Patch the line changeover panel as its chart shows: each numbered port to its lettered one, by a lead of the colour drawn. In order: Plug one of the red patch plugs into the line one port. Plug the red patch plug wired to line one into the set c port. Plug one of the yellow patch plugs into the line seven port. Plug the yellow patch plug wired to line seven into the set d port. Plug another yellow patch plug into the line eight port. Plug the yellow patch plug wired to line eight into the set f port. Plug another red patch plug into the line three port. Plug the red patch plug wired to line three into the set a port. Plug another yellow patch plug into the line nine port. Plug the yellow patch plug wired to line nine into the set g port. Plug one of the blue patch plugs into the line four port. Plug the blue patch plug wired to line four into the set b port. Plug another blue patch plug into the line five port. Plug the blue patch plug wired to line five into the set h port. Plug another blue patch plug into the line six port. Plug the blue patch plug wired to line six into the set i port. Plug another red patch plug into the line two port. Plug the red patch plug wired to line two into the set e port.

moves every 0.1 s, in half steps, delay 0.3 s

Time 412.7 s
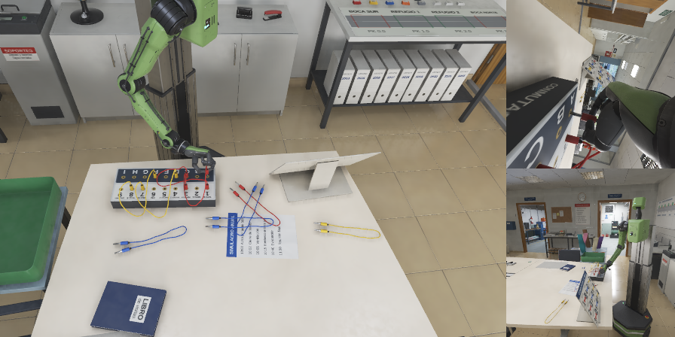C551 R477815495542540418591490541002t518534606i519557608m507545562r489544555e393744553

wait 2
R500502500
R500506500
R501512501500502500500
R501514501
R500518500500502500500t502511494i501489494m500500501r500499501
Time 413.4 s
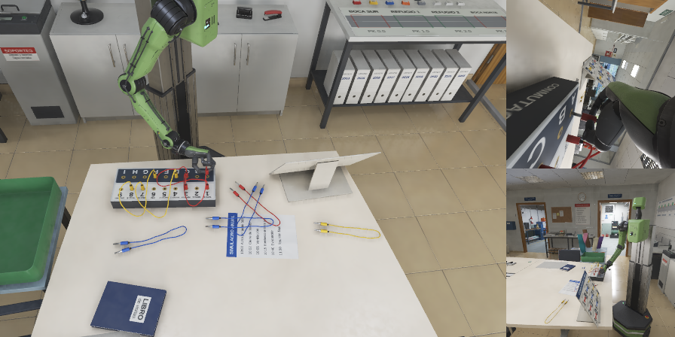C551 R477815495542540418591490541002t518534606i519557608m507545562r489544555e394745553

R497520500500502500500t503513493i502487493
R500520500500502500500t503515491i503486491
R499522501501504501500t504517490i503484490
R497524500t505519489i504482489
R497522497t505521487i504481487
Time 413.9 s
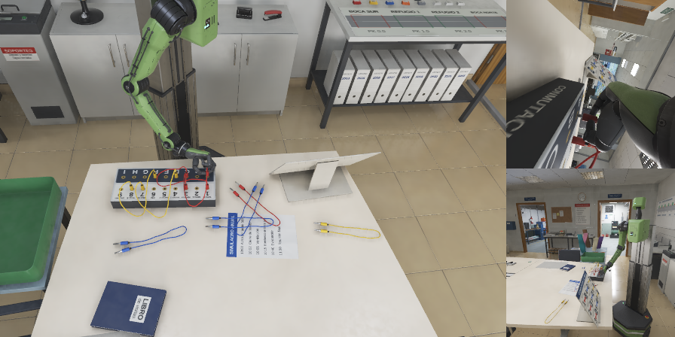C551 R477819495541538417591489540002t517534606i518557608m507545563r489543556e397746554

R497518500
R497514500
R497514500501502501500
hold
R497514500t504520488
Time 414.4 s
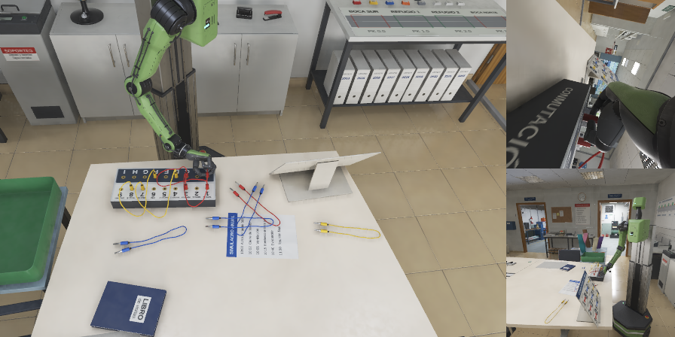C551 R478821495539538417592489538001t516535606i519557607m507545563r489543556e400748554

hold
Rt503516492i503485491
Rt502505497i501494497
R497512500t501499500i500501500
R497508500t501497500i500502500
Rt502496501i500502500
Rt501495500i500503499
R500498500t501494500i499508499m500499505r500498504
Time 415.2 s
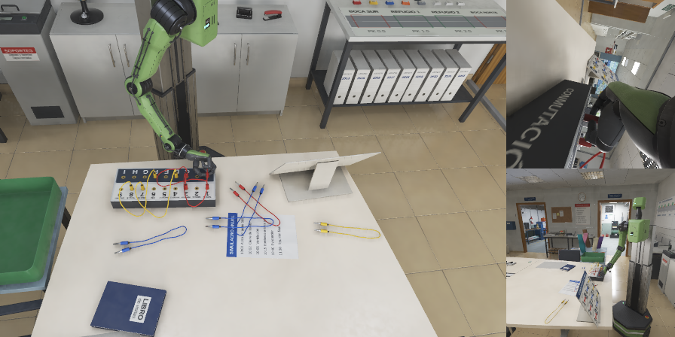C551 R477822495539539417592489538002t514535605i518558608m507545563r489543556e400748554

Rt501497500i499508500m500498507r500499505
R500494500500500500500i499504501m500498507r500500506
R499480499500498500500m499500506r501499506
R499460501500494500500i500499500m499500505
R493434510503490500500r500499503
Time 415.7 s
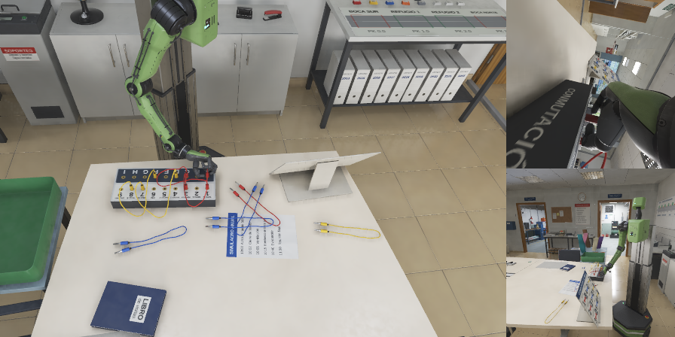C551 R477823495539539417592489538013t516527606i518566607m507544567r489541559e400748554

R488416519504486502500
R487412524504482502500r500500501
R488420522504482502500
R492438518504484502500
R495456513501486501500
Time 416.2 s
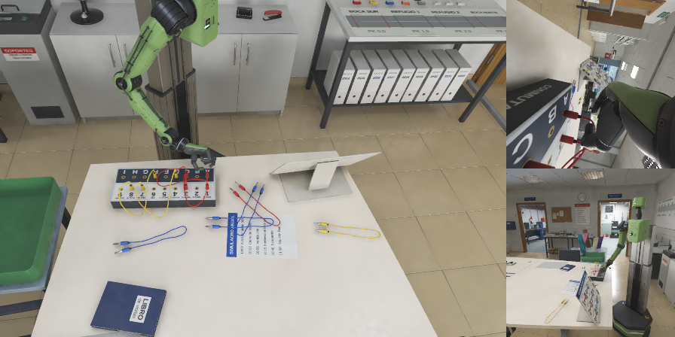C551 R476809497544542420589489544012t517528606i517567608m506543574r490541565e388740553

R497478508500492500500
hold
hold
hold
R501500499
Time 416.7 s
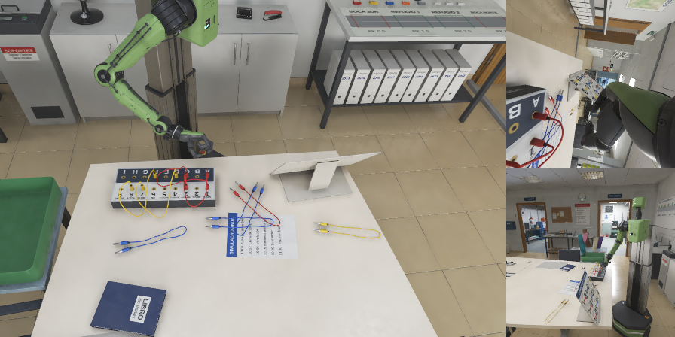C551 R474795502554545428583489555012t517528606i517567608m506543574r490540566e376729545

hold
R503490500504498496500
R508474500512494486500
R517450498519484474500
R524424494527472464500
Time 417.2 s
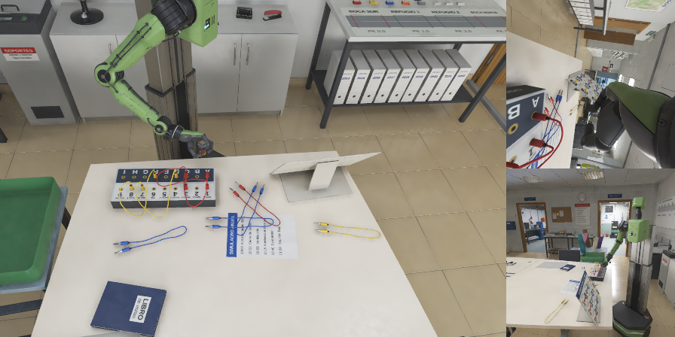C551 R475794502554544429582489555012t517528606i517567608m506543574r490540566e376729545

R529404490530460461500
R529390484524450461500
R526382478517442465500
R521376475509438472500
R515374475502438476500
